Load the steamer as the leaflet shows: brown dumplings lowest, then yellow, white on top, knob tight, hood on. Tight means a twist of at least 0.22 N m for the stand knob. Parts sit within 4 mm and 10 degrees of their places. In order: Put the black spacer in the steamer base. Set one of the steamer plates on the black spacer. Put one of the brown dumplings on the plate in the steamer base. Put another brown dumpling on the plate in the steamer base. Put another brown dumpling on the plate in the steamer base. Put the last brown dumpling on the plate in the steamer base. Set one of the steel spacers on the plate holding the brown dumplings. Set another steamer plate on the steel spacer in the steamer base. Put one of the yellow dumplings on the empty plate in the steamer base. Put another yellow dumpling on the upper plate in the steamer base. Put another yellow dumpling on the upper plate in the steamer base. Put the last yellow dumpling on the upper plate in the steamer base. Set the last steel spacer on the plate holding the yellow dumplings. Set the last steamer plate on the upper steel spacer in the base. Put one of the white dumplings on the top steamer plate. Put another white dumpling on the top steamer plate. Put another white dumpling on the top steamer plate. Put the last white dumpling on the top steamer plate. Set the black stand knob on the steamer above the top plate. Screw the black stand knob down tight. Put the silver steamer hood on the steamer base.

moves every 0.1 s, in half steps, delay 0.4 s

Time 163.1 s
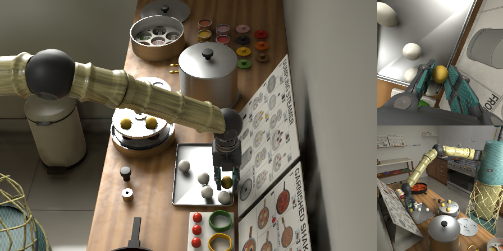C545 R519828525500600500600500500033e417707504

hold
hold
R480484519500496500500
R461472537498490500500e486454492
R443462551498486500500e480438493
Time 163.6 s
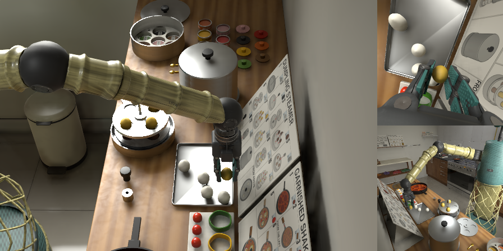C545 R519820525500600500600500499033e416702503

R430460562500484500500
R426458568500480500500
R424460570500480502500
R424460570500480502500
R424460570500480502500
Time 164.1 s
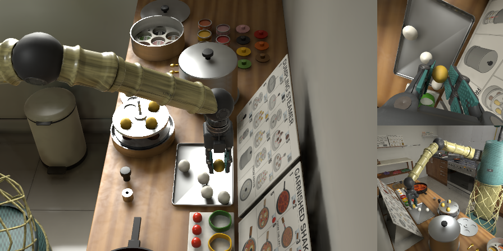C545 R511815531500600500600500506033e413693502

R424460570500480502500
R422460572500480502500
R422460572500480502500
R424460570500478502500e474456511
R424462570502478502500
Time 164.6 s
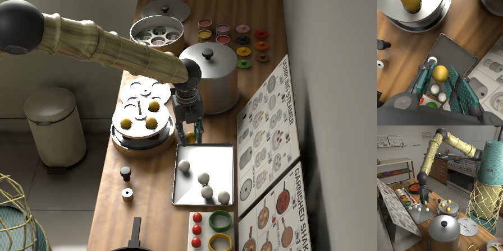C545 R491804550501600499597499525033e406674504

R422468570502480502500
R422476574500480502500
R424488572500480502500
R434504564500482500500
R445518551500486500500
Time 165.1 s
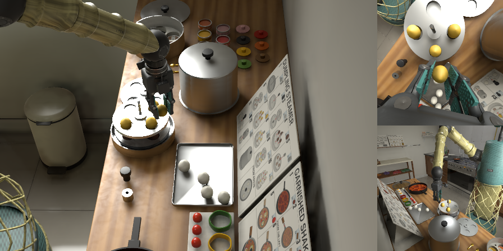C545 R467793571500600500589500545033e397657510

R457526539500488502500
R467532531502490502500
R473548525502492502500
R478560519500496500500
R488558510500498500500
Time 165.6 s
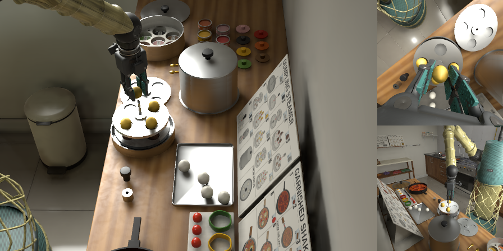C545 R450792587501600499581500558033e395652519

R496548504e520528513
R500536500e516524508
R500530498e512518510
R500516500e506508506
Re502502502
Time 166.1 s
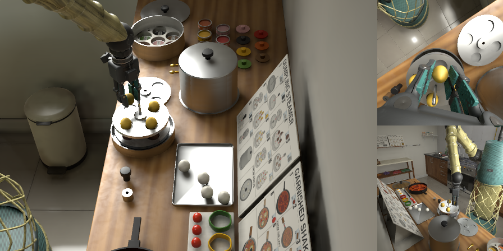C545 R443806593500600500577500564033e399657528

hold
hold
hold
hold
R500500500500500500510
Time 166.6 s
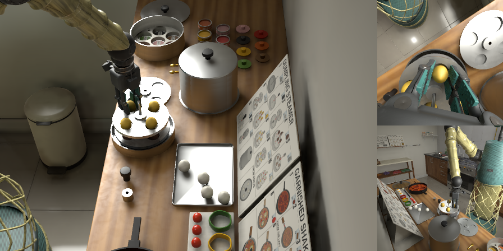C545 R444812593500600500577500563033e402661530

hold
hold
hold
R498484502
R498456502
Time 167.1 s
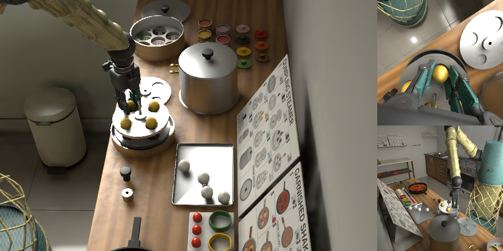C545 R444812593500600500577500564033e402661530

R496440492
R487438476
R481452462
R481476454
R481492448
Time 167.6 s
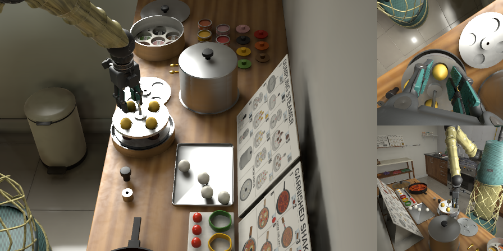C545 R444808593500600500577500564043e400658528

R481496444
R478504433e485492448
R478516417e487498442
R482530404e488504440
R490538402e492512440
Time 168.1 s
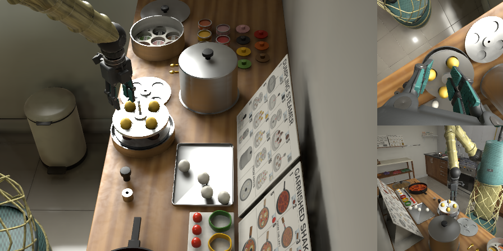C545 R439798583500600500577500563043e393650517

R498540402e494518440
R506540402e498522440
R514542402e500528440
R522542401e500534440
R528542405e500538440
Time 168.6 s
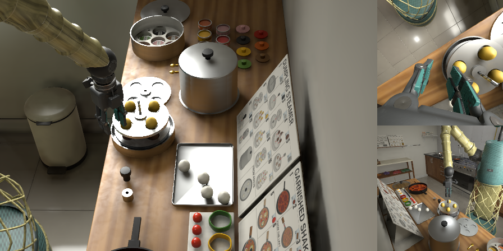C545 R434804559500600500577500563043e389650501

R532540411e501540442
R532536423
R529528441
R521516463
hold
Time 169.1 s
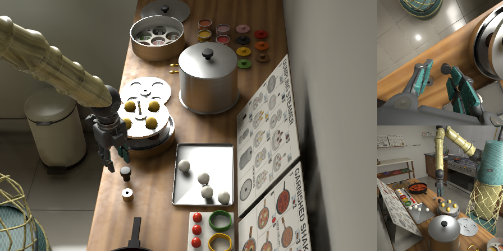C545 R439815532499600500577500564043e389659483

R500498500
hold
hold
R500516500500500498508
R502530500
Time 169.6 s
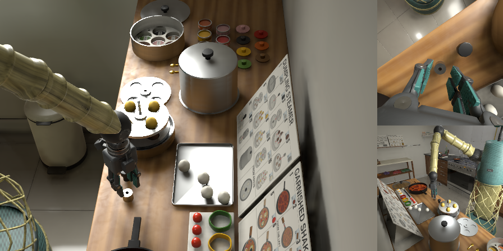C545 R446822517499600500577501563043e389667474

R502532502500500500500
R500528502
R500524500
R498522500
R498512502
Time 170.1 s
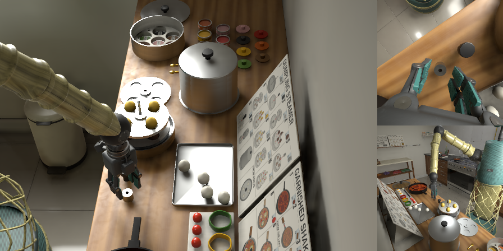C545 R446825517500600500577500564051e391668476

hold
hold
hold
R500500500500500500460
R500500500500500500460
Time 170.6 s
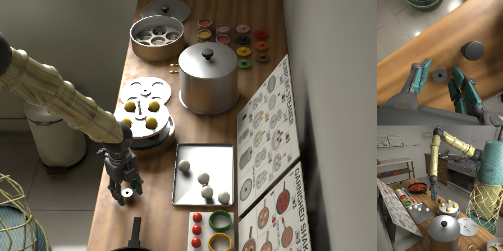C545 R446832517500600500577500564051e395672478

R500500500500500500460
R498498502500500500471
hold
hold
R500496500
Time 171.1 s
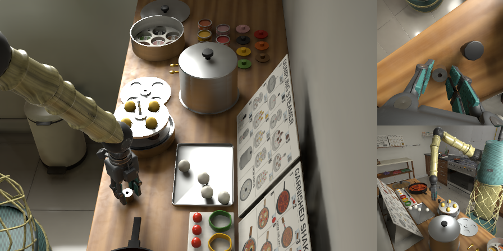C545 R446832517500600500577500564029e395672478

R500476500
R500460500
R498468502
R498488502
hold
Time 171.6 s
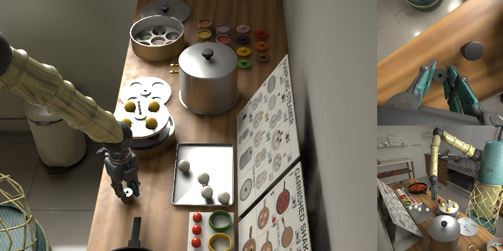C545 R446831518500600500577500564029e395672478

hold
hold
hold
hold
R500498500
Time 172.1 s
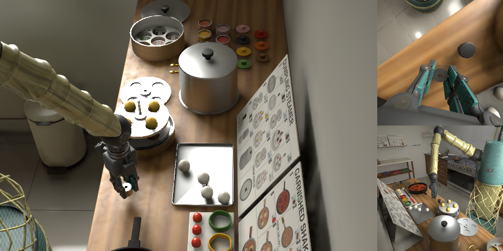C545 R446826518500600500577500564029e392668476

hold
hold
hold
R501484522e498492504
R501466544
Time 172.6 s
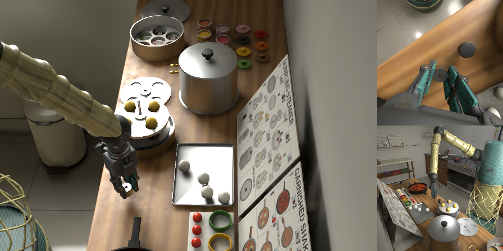C545 R446826517500600500577500564029e391669476

R504454564
R504448578
R504446586
R504446588
R504446588
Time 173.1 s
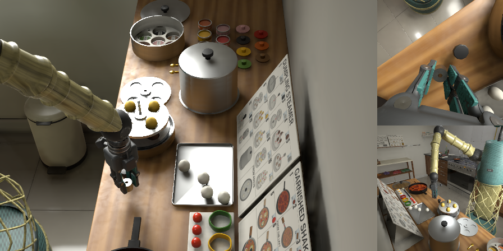C545 R446822522500600500577500564029e391666478

R504446590e501478542
R504448590e501480542
R506448590e501480546
R506450590e501482550
R506454588e501484550
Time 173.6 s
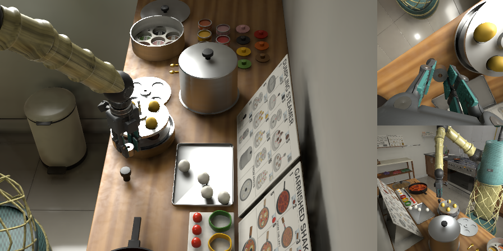C545 R447807545500600500577500564029e391657491

R504458586e503488550
R504462582
R504476570
R503490554
R503498530
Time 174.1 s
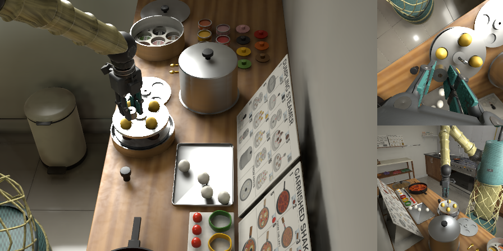C545 R449794570500600500577500563029e392652505

hold
hold
hold
R508506488
R517514480
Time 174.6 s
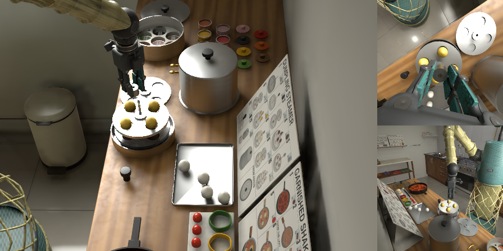C545 R450788587500600500577500563029e393650516

R516516482
R510516488
R502514496
R498514500
hold
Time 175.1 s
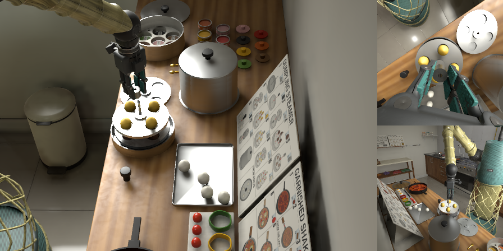C545 R452790584500600500577500563029e394652515

R500504500
hold
hold
R500512500
R500524500
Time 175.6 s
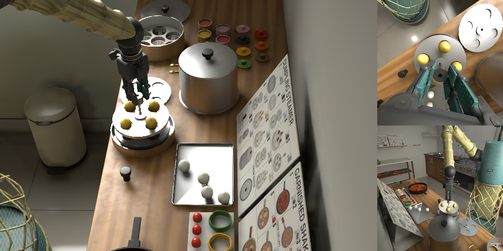C545 R453794583500600500577500564029e396654515

R500518500
hold
hold
hold
R500526500
